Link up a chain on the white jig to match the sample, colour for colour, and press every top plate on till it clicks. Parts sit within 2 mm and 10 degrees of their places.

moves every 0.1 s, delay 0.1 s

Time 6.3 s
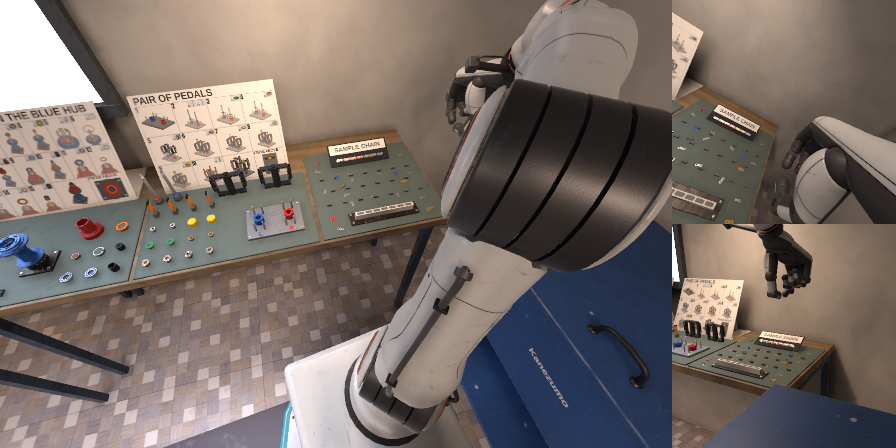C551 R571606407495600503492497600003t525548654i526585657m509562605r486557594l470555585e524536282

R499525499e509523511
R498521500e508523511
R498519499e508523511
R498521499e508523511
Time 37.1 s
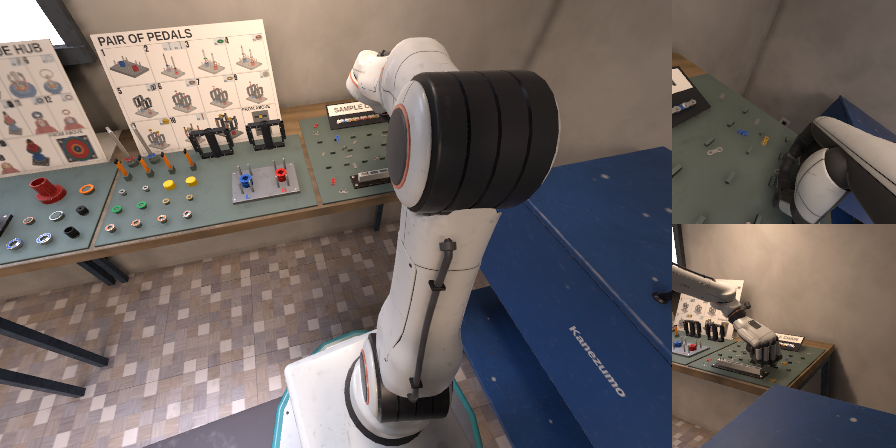C551 R551628407502600505597497523000t524556654i527575656m509561596r486556586l470556578e520534291

Rl501499499
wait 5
R499499499
R499496499
R499493499
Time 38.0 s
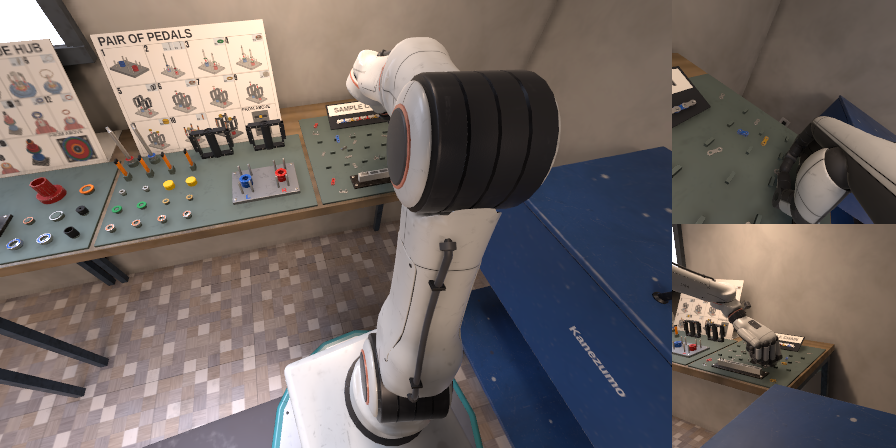C551 R551627407502600505597497523000t524556654i527575656m509561596r486556586l470555578e520534291

R499491499
R499490499
R499490499
R499492499
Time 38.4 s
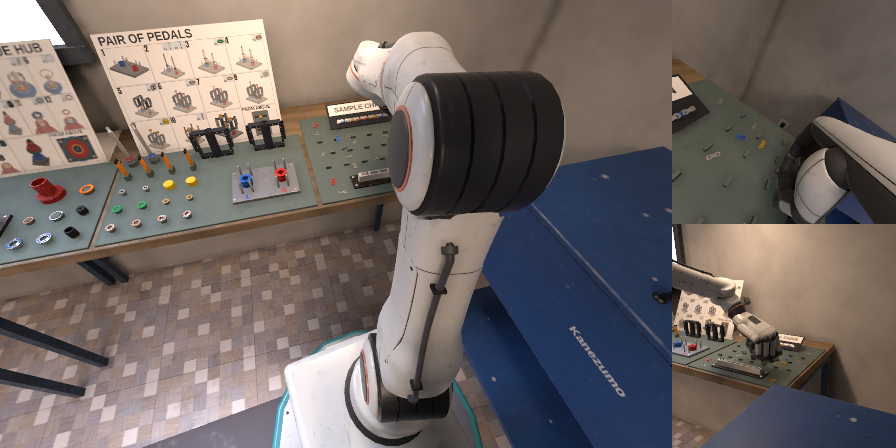C551 R551623407502600506597497523000t524556654i527575656m509561596r486556586l470555578e520534289

R499494499
R499497499
hold
hold
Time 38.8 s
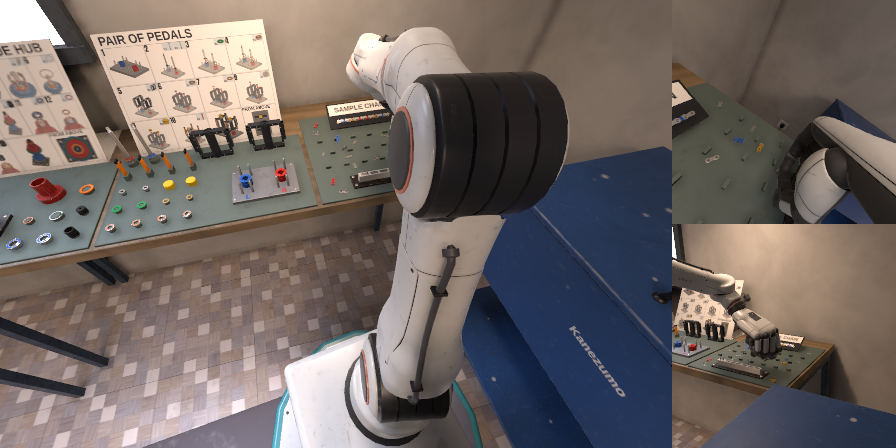C551 R551621407502600506597497523000t524556654i527575656m509561596r486556586l470555578e520534289

R497496497500494500500
R495492496500487500500
R494491495501483500500
R493493494501481500500
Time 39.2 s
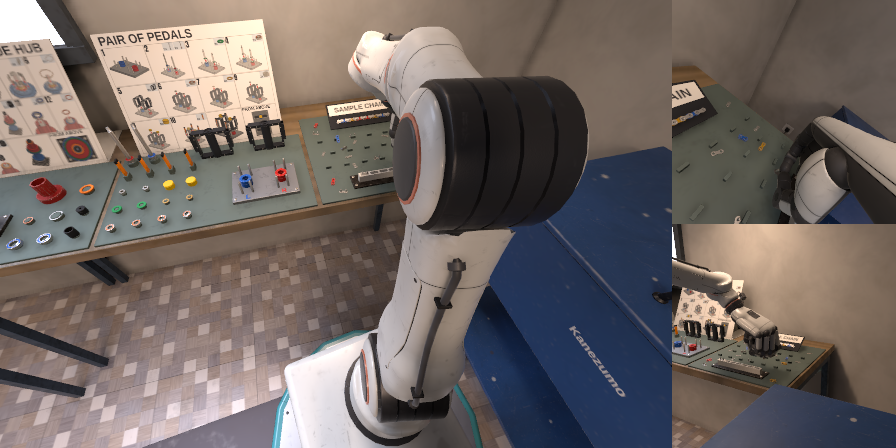C551 R549618406501600506592497538000t524556654i527575656m509561596r486556586l470555578e520532283

R491495493500481500500
R490497493500481500500
R491499493501481500500
R491499493501481500500
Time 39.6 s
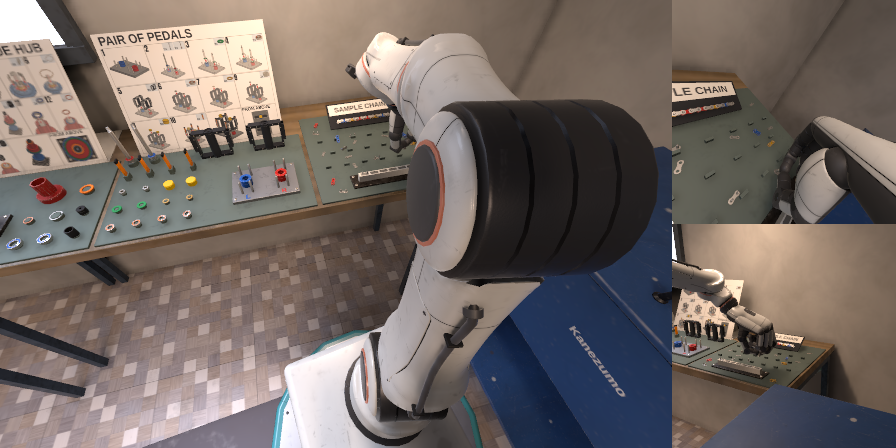C551 R546617404500600506577496563000t524556654i527575656m509561596r486556586l470555578e521531273

R490499492500482501500
R490500493500481501500
R490500493501481501500
R490501493501481500500
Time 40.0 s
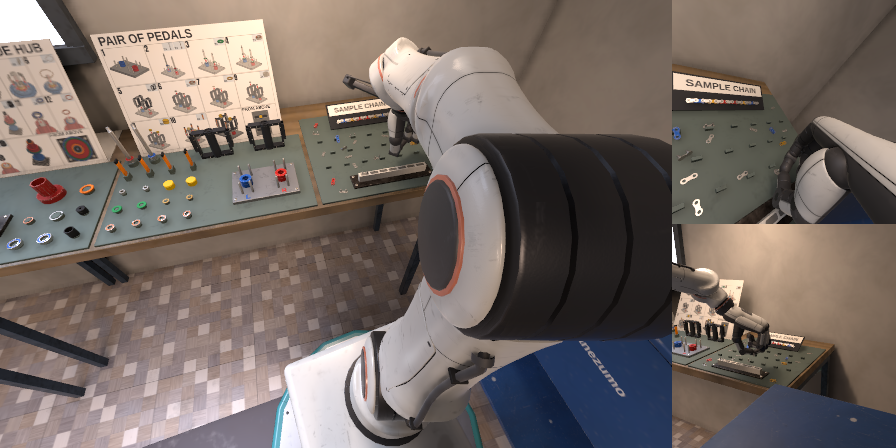C551 R542616401498600505556497582000t524556654i527575656m509561596r486556586l470555578e521531265

R490501493500481500500
R490501493500482501500
R490501493500481501500
R490500494500481501500
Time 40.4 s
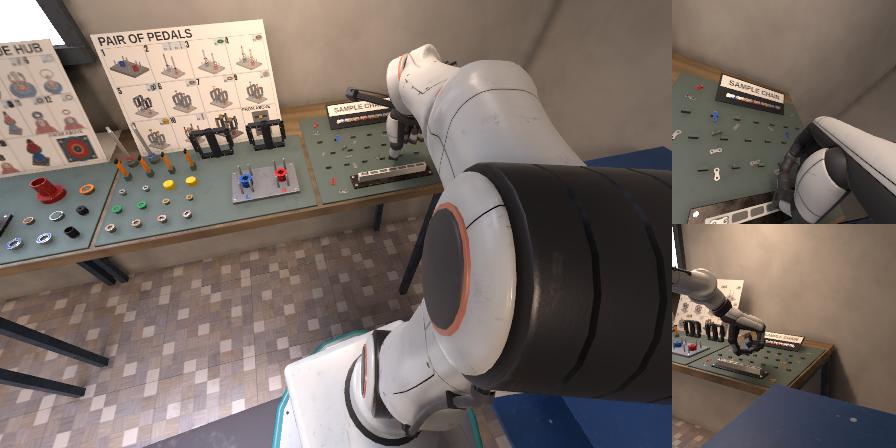C551 R538616399497600505531496595000t524556654i527575656m509561596r486556586l470555578e521531260

R490500494500481501500
R489501493500481501500
R489501493500481501500
R489501494500481501500
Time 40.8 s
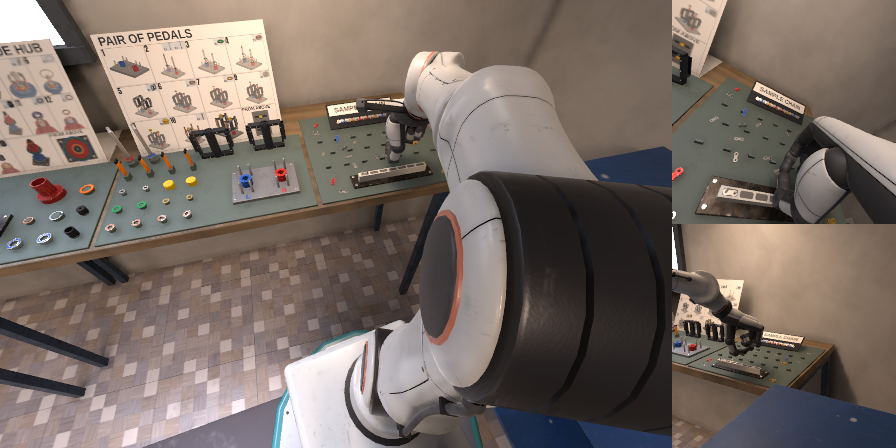C551 R534616396496600504502496600000t524556654i527575656m509561596r486556586l470555578e520531259

R490501494500481501500
R490501494500482502500
R489501493499481502500
R489501493499481501500
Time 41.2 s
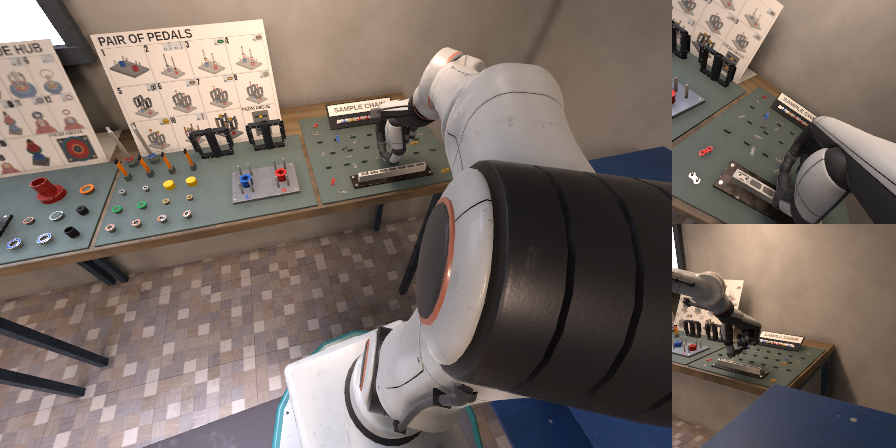C551 R530616393495600502474496597000t524556654i527575656m509561596r486556586l470555578e520531261

R489500494500483501500
R489501494499486501500
R493501496499492501500
hold
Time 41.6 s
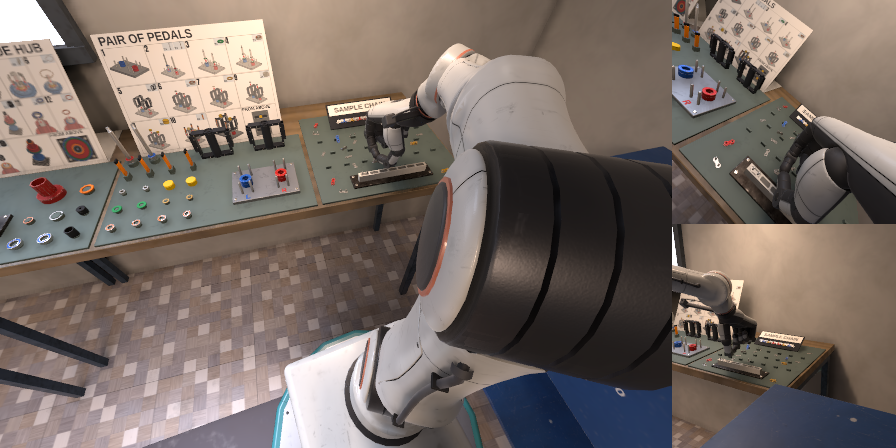C551 R527616391495600501455496589000t524556654i527575656m509561596r486556586l470555578e520531264

hold
hold
R497505494501501497500
R496509490503501494500
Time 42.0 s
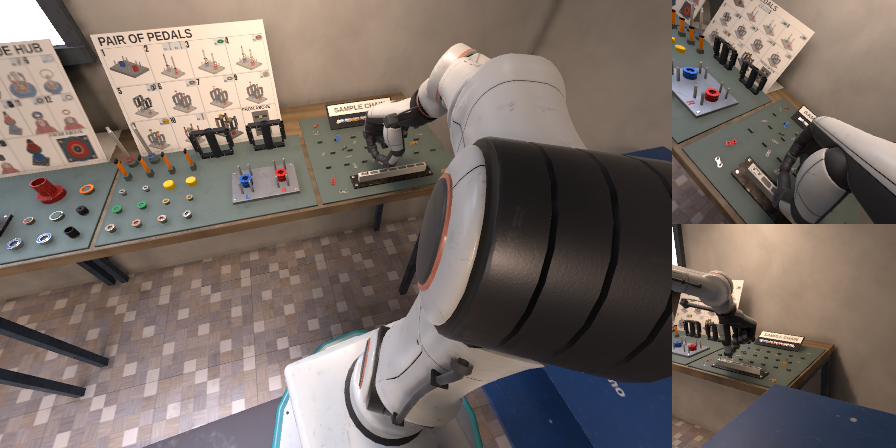C551 R527617391496600502456497590000t524556654i527575656m509561596r486556586l470555578e520531263

R495511490503501494500
R496511493503501495500
R498509496
R498506498500500498500
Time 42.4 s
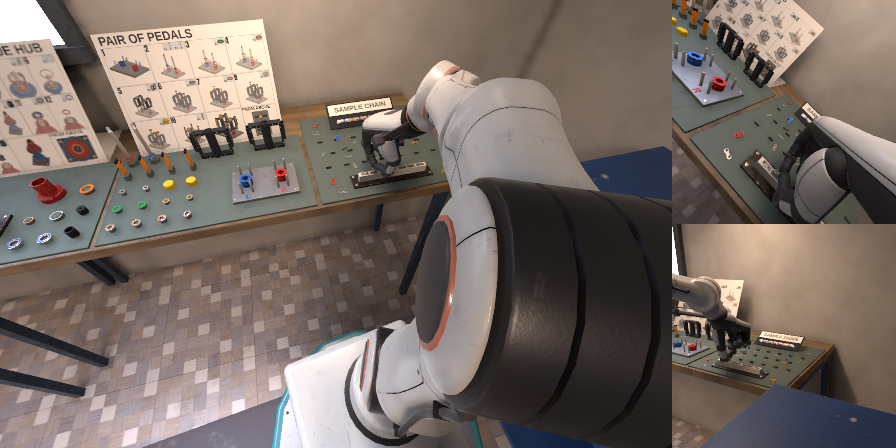C551 R526621388502600506457496590000t524556654i527575656m509561596r486556586l470555578e519532258

R498504499
R498503499
Rl500499500
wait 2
R498502498500498500500l501499499
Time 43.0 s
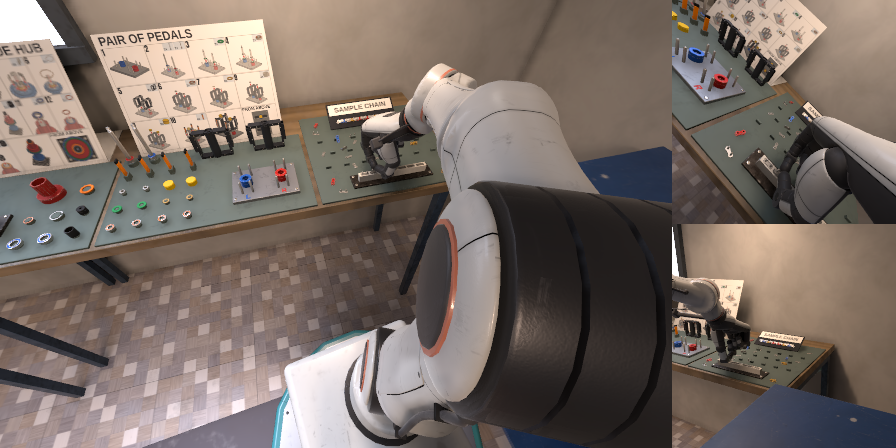C551 R526621388504600505456497590000t524556654i527575656m509561596r486556586l470554578e519532258

R498502497501496499500
R498502497501494498500
R498502497501493498500
hold
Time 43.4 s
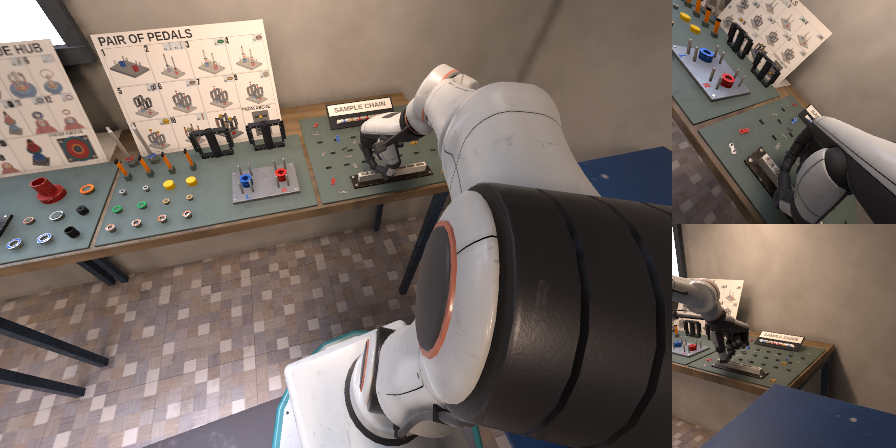C551 R526621387505600508449496586000t524556654i527575656m509561596r486556586l470554577e519532258

R498502499500500499500
R498502500499505500500
R497502500499507500500
R496502501500503501500
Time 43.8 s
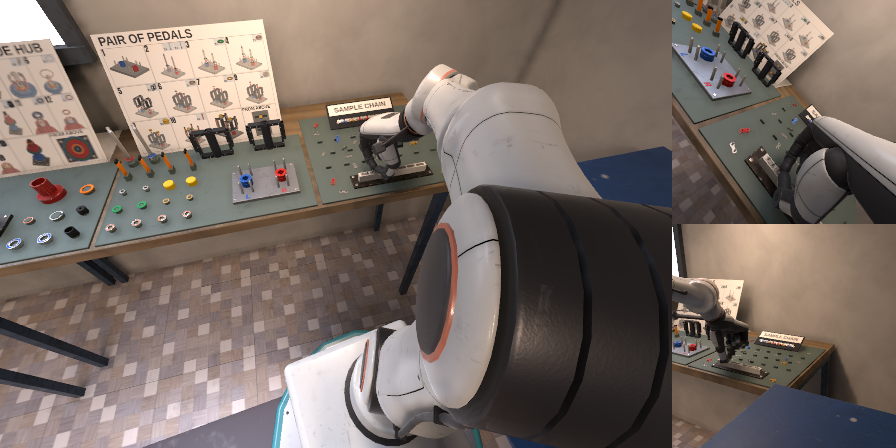C551 R526622387506600507453497588000t524556654i527575656m509561596r486556586l470554577e519532257

R496502501500498502500
R497502500498495503500
R498502499497494503500
R498502498498500503500
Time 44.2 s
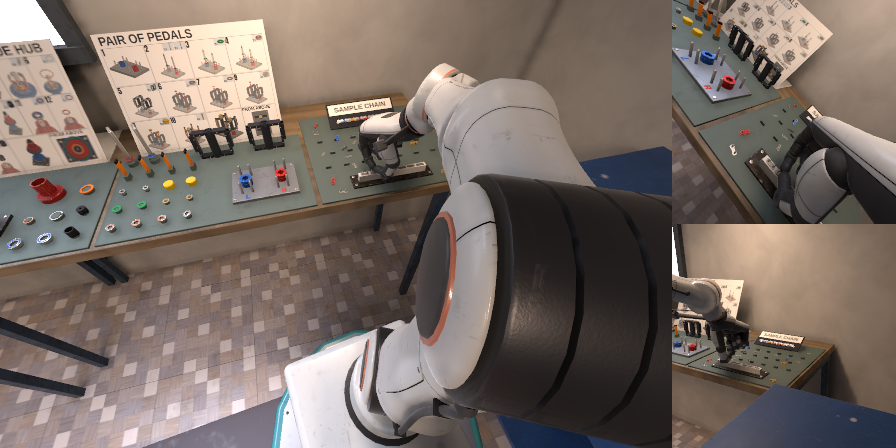C551 R525622388502600505449497586000t524556654i526575656m509561596r486556586l470554577e519531260

R499502497499506503500
R499502497499509502500
R500502498499508502500
R499502500498501503500
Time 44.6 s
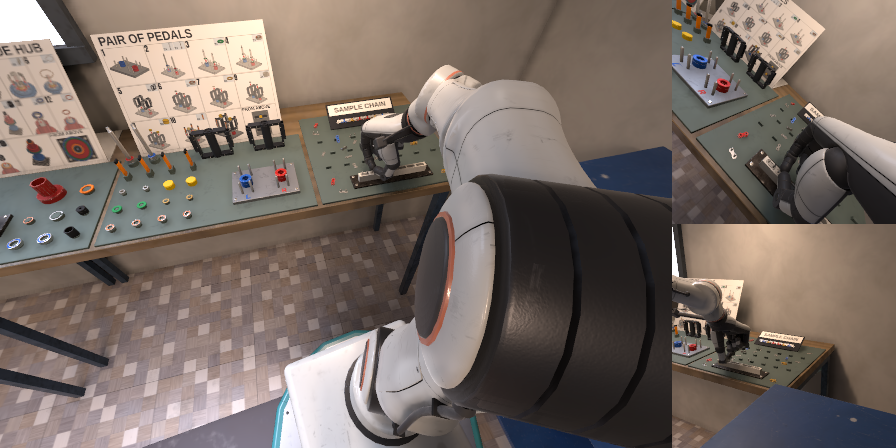C551 R525622387498600503458496591000t524556654i526575656m509561596r486556586l470554577e519532258

R499501502497495504500
R499501502498495503500
R499501500
hold
